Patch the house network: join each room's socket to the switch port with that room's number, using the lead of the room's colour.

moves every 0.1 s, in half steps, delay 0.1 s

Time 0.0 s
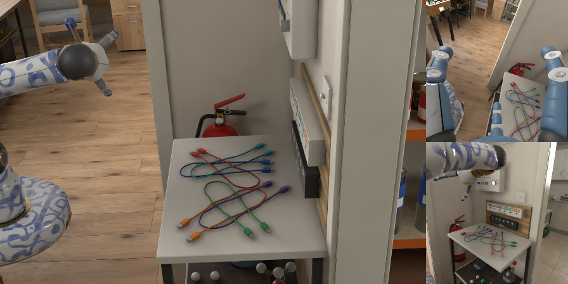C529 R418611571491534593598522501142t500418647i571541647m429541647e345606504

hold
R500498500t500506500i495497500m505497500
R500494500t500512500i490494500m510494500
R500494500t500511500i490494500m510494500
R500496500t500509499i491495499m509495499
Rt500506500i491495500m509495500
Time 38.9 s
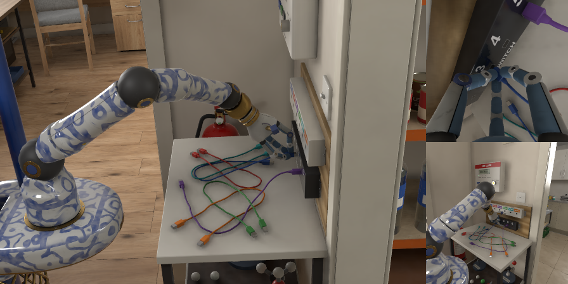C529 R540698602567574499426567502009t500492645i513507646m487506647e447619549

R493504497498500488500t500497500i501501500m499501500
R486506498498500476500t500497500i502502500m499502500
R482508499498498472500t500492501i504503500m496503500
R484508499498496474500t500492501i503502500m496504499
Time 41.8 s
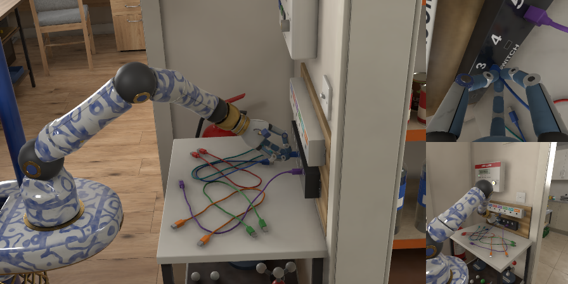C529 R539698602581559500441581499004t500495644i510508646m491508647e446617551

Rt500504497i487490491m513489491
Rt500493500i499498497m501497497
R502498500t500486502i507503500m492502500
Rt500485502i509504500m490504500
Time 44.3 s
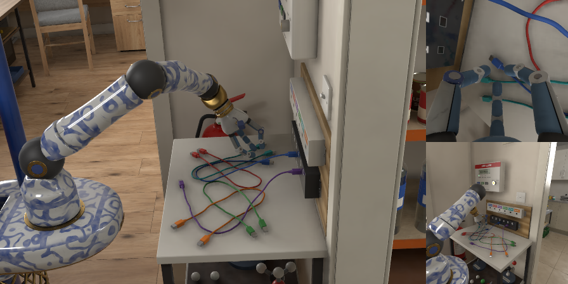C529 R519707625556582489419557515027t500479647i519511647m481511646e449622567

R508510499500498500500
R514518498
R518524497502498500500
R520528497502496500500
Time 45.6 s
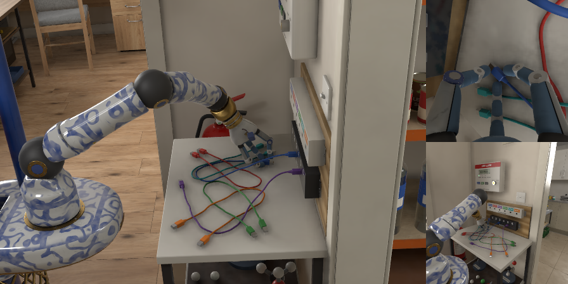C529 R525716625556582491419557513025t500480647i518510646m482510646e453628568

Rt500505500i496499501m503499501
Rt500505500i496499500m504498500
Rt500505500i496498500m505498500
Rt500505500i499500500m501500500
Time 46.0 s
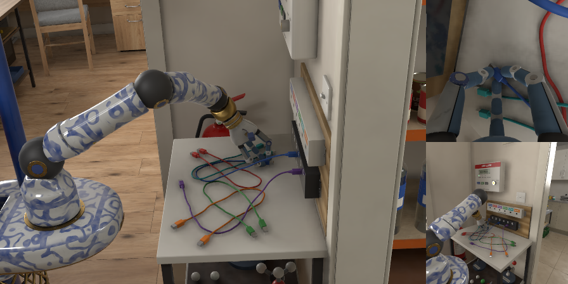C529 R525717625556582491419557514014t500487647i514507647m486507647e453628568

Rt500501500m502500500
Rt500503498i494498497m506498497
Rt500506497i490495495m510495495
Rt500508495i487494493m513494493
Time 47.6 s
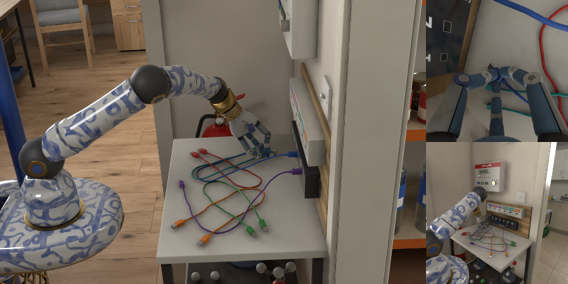C529 R525709624557582491419557514007t500492644i512506646m487506646e451625567

Ri487498494m513497494
R495494507500498500500
R487486520500492500500t500501500
R477476532500480498500m514497493
R470468539499466496500
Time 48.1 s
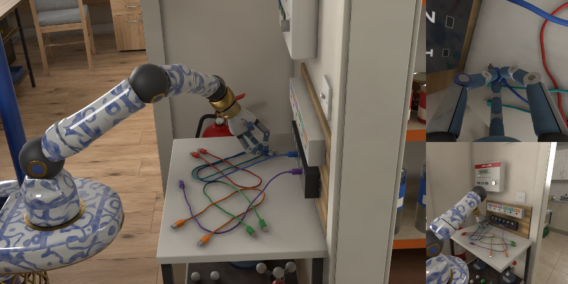C529 R523707628557582494419557510007t500492644i512506646m487506646e450623567

R468468542499456496500
R470478541502450498500
R472490543502448498500m514498493
R472504541502448498500e505506469
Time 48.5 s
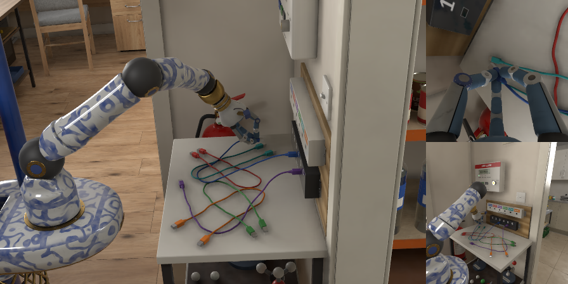C529 R517701638558580514422560482007t500492645i512506646m487506646e447618562

R474514539504450497500e511516470
R474516541504450497500t500501500i486498493e514520471
R472518541504450497500t500500501
R472528541504450497500
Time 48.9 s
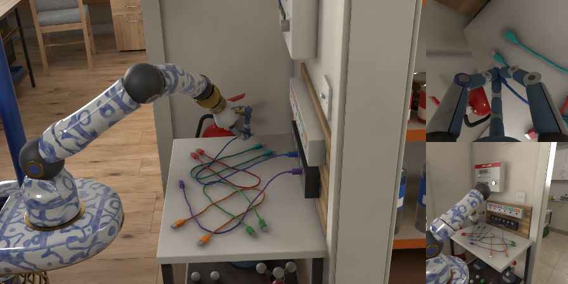C529 R510704648550579536436562455007t500492645i512506646m487506646e450622556

R477536536504454497500
R484542525504464499500
R492542511502476500500m515498493
R497534505
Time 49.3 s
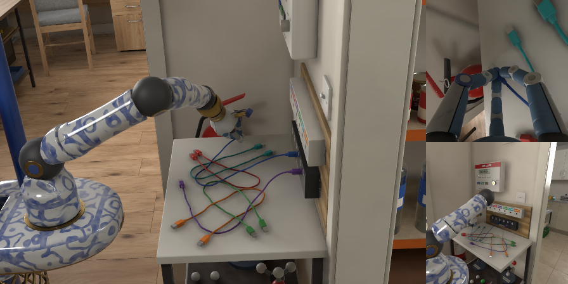C529 R505712655538577551453564439007t500492645i512506646m487506646e455631554

R496522503i493499497m508499497
R498510500i499500500m500499500
Rt500499500i501500500m499500500
Rt500498500i501501500m499501500
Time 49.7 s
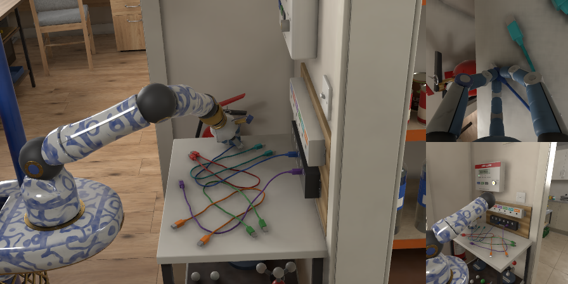C529 R505716655537577552455564437008t500492645i513507646m487506647e455632555

Rt500497500i501501499m499501499
Rt500496500i502502499m498502499
Rt500489501i506504500m494504500
Rm495504500
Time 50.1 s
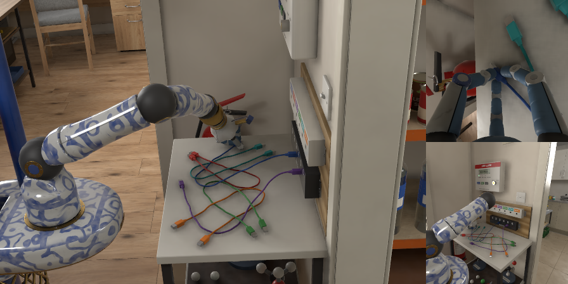C529 R505716655537577552455564438013t500489645i515507646m485507646e456632555

Rt500493501i503502501m498502501
Rt500497500m500501500
Ri500501500
Rt500499500i500502500m500501500
hold
Ri501502501
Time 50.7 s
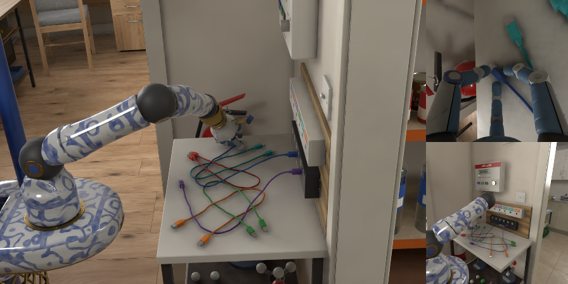C529 R505716655537577552455564438026t500479646i519510646m482510646e455632555

Ri501502501
R501488494
R501468484500504500500i501503501
R502454463502516500500i500500501
R504450437500532500500i499499500
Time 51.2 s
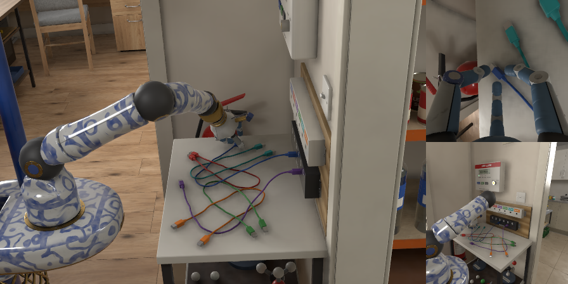C529 R505712652538577551453564439027t500479646i519512647m482511646e454630553

R507456420500544500500e459438474
R507468420500550500500e463450482
R508478424498552502500e468458493
R506482426498554502500e472464500
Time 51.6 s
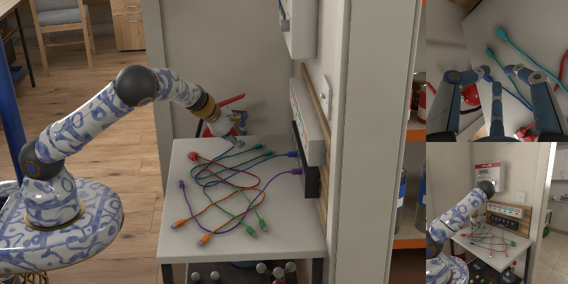C529 R507703633554577533433564462027t500479646i518511647m482511646e444615547

R505486430498554500500e477472508
R506490434498554500500e482478513
R506492436498556500500e488484516
R506492436498556500500
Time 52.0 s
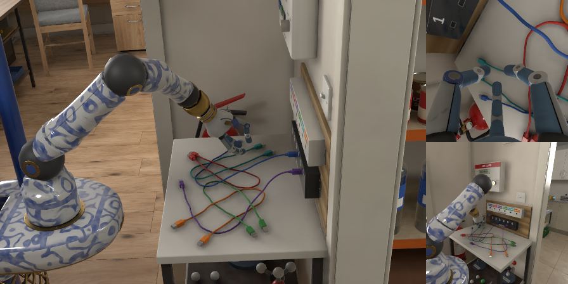C529 R509701619562577512424564487027t500479646i518511647m482511646e441610548

R506494436498556502500
R508494438498556502500
R508494438498556500500
R506496438498556500500
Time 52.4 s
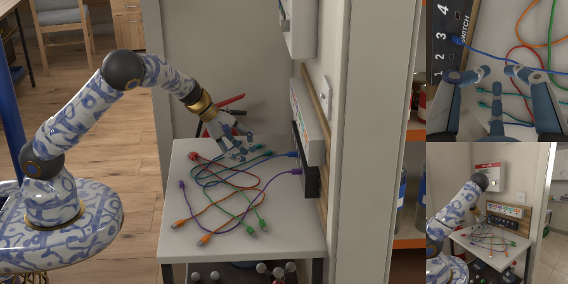C529 R510699604561578485425563520027t500479646i518511647m482511646e439609552

R506496438498556500500
R510498436498556502500e515518508
R510498434498556502500e519520503
R509498432498556500500e517518503
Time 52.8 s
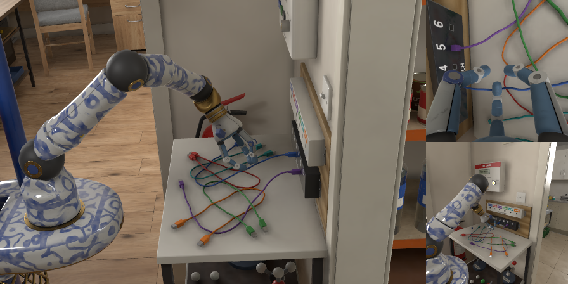C529 R512698589549578461439563549027t500479646i518511647m482511646e441610554

R509500428498554500500e516520499
R510502423500554500500
R511506419500552500500
R512510413498550500500
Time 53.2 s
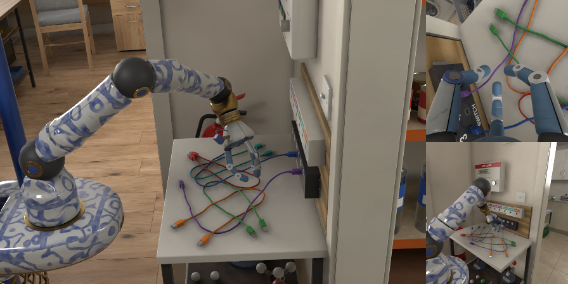C529 R513698572529578445464562569027t500479646i518511647m482511646e444615553

R513520415498542502500
R511528429500528500500
R506532448500516500500
R503534469
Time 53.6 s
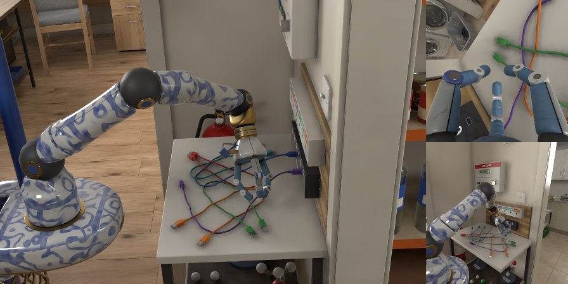C529 R515703555513578439484562576027t500479646i518511647m482511646e448620550

R502524486
R501510496
hold
hold
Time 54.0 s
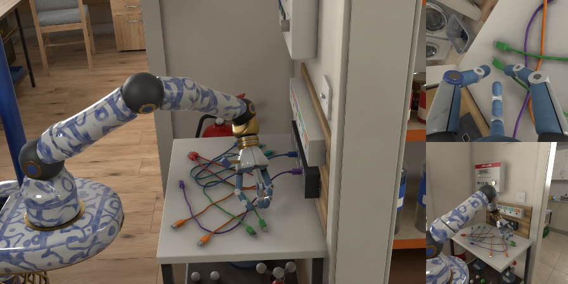C529 R515708552512578439485562577027t500479646i518511647m482511646e449622548

hold
R500504490506494501500
R501510480514488502500
R502516475519484503500
R502518477519482505500e485496448
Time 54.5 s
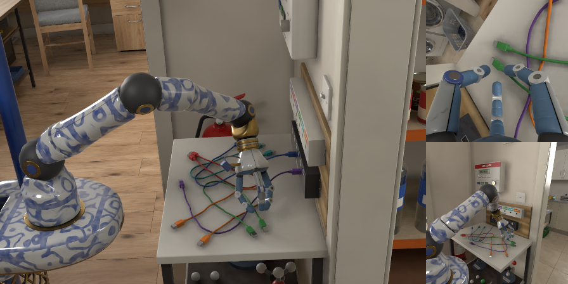C529 R516709550514581443481558579027t500479646i518511647m482511646e448621544

R503520481515486504500
R505522483511492502500
R504520487
R503514491
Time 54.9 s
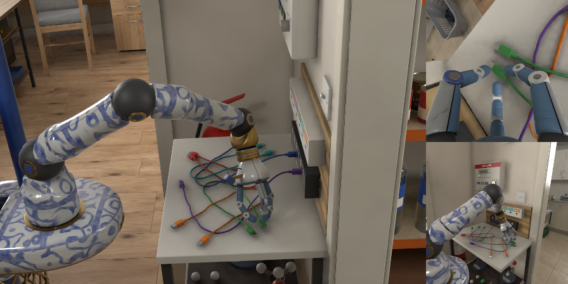C529 R516714546516587454471549582027t500479646i518511647m482511646e446621536

hold
R500502500
Rt500502500i497498499m502499500
Rt500505500i495497499m504498500
